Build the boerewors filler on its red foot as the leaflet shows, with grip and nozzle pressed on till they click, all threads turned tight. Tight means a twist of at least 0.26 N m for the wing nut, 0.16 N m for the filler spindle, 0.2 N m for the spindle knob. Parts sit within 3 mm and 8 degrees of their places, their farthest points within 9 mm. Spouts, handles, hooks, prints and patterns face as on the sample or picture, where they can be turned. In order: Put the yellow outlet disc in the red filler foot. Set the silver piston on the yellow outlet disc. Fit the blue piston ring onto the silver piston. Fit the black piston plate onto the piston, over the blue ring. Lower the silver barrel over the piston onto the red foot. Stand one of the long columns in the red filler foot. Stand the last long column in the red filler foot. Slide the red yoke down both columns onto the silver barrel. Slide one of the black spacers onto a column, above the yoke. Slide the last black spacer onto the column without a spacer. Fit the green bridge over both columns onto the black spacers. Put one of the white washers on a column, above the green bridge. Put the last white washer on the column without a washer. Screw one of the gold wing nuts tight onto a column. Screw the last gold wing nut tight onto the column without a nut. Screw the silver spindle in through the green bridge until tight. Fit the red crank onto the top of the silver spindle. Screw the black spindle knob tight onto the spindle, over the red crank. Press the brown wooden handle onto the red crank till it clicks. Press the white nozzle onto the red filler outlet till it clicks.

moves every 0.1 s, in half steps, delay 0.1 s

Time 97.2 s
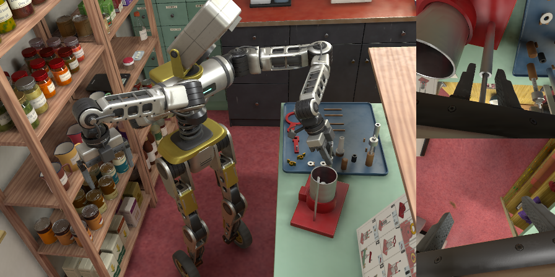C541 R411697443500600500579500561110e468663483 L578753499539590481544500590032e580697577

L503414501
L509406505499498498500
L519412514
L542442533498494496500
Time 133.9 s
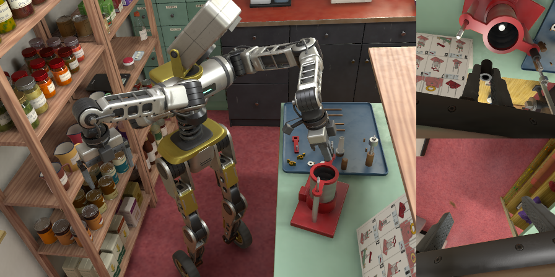C541 R411697443500600500579500561110e468663483 L565722470532594490531500595017e561676546

L473500461499516498500
L486502482
hold
hold
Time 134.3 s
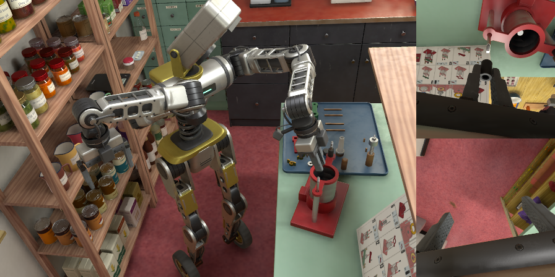C541 R411697443500600500579500561110e467663483 L559721460531594486544500590017e555677539

hold
hold
L500514500
L501528502
L503532501
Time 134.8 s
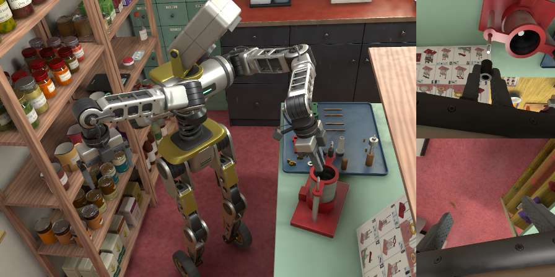C541 R411697443500600500579500561110e467663483 L558722460531594485543500590017e555677539

L500530500
L500524500
L500520500
L500524500
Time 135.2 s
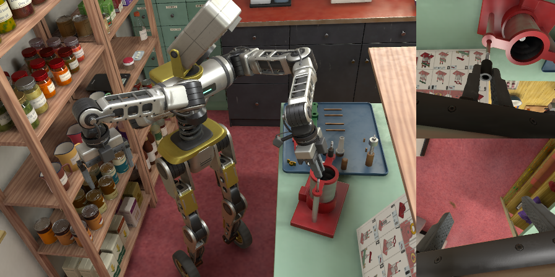C541 R411697443500600500579500561110e467663483 L559729460531594485543500590017e556680539

L500534500
L500546500
L500554500
L500548500
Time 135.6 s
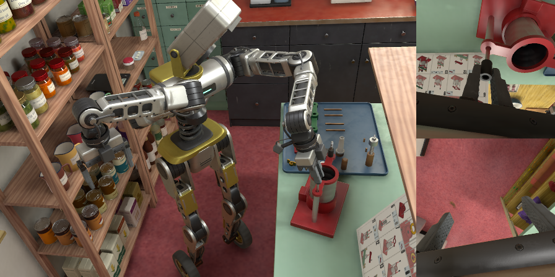C541 R411697443500600500579500561110e467663483 L559736460531594485543500590017e558683539

L500532500
L500522500
L501516502
hold
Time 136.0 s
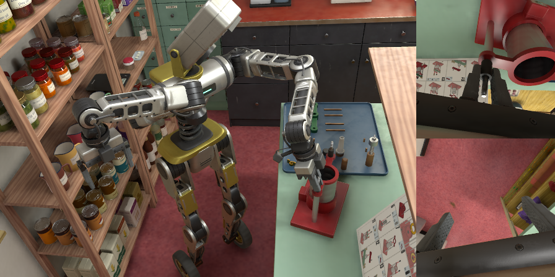C541 R411697443500600500579500561110e467663483 L559744460531594485543500590017e559687538

L500502500
hold
hold
L500502500500500500515
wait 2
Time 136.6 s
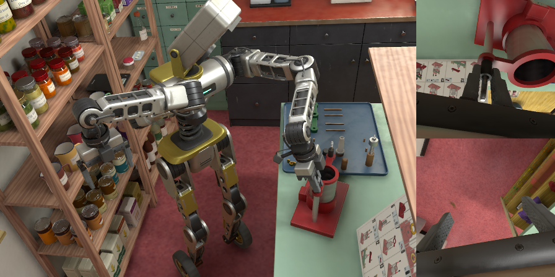C541 R411697443500600500579500561110e467663483 L559745461531594485543500590017e559687539

hold
hold
hold
L500478500
L501454502e495472504
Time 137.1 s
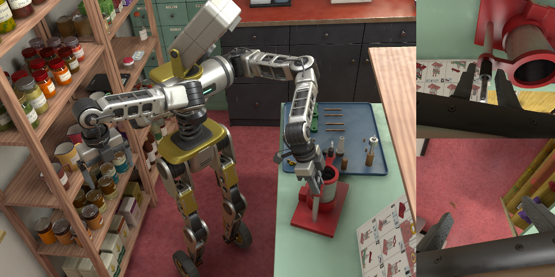C541 R411697443500600500579500561110e467663483 L559745461531594486543500590032e559687539

L500428511
L505420528501500502503
L512454560502498506500
L518500590503496507500
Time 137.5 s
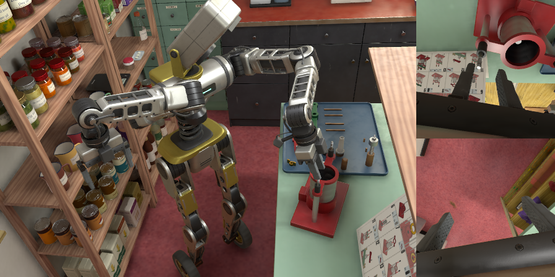C541 R411697443500600500579500561110e468663483 L559730465530594485543500590035e559680542

L521528602503494507500
L520538604503494507503
L517540603503494507500
L517540603503494507500
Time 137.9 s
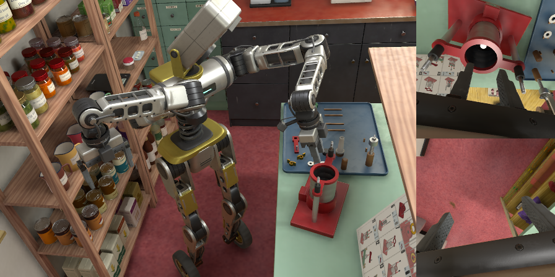C541 R411697443500600500579500561110e468663483 L564736487525596488540501592038e571680560

L519540603503494507500
L520540604503494507503e523520597
L519540603503496507500
L518538601503496507500
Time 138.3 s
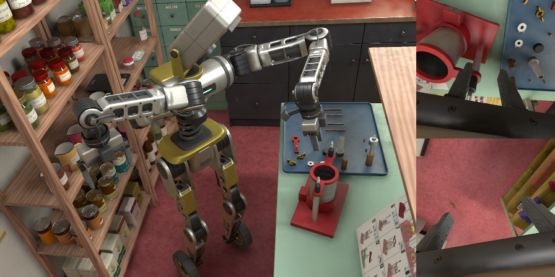C541 R411697443500600500579500561110e467663483 L568744510521597490535502593041e578685581

L519538603505494507500
L519538603503494507503
L519538603503494507500
L519538603503494507500
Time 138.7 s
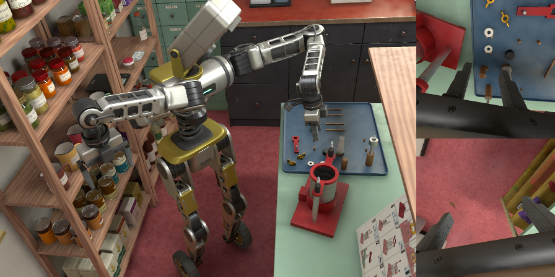C541 R411697443500600500579500561110e467663483 L572753533516599493532502595044e579693604

L518538601505496507500
L518538601505496507504
L519538603503494507500
L519538603503494507500
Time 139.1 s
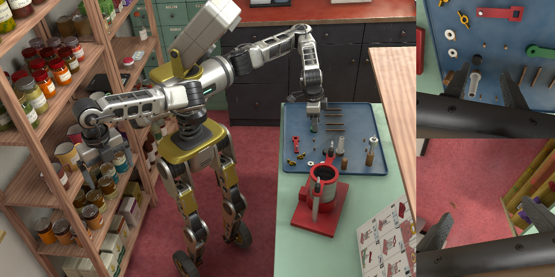C541 R411697443500600500579500561110e467663483 L576761555510599496528501596048e571702627

L520536600502494506500
L520536600503494507503e427536569
L519536603503494507500
L517538599502496506500
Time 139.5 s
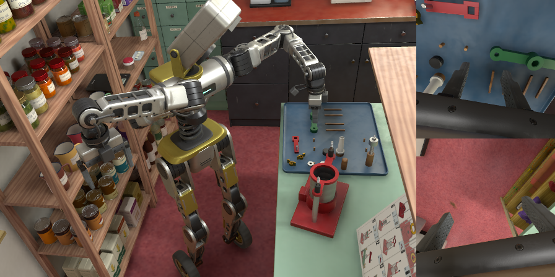C541 R411697443500600500579500561110e467663483 L580769578505600497524501597051e555710645

L517534593504496505500
L516530580504496505500
L513526562502496506500e465508519
L508524546502498504503
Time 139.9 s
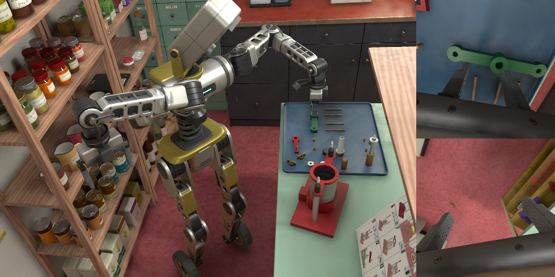C541 R411697443500600500579500561110e467663483 L584777597501600499521500598051e541712654

L504514526
hold
hold
hold
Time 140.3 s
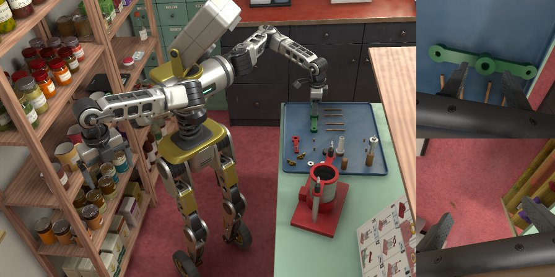C541 R411697443500600500579500561110e468663483 L585779602500600500520500598054e538713656

hold
hold
L502518499500498500500
L502534499
L500534500
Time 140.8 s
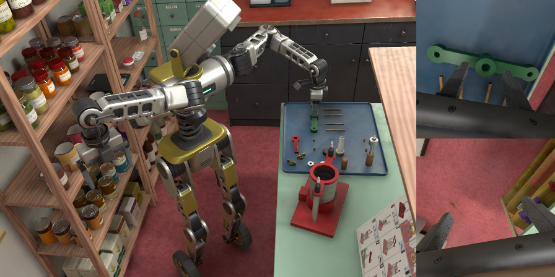C541 R411697443500600500579500561110e468663483 L585782602500600500519500598054e539713656

L500526500
L500514500e500506500
L500504500
hold
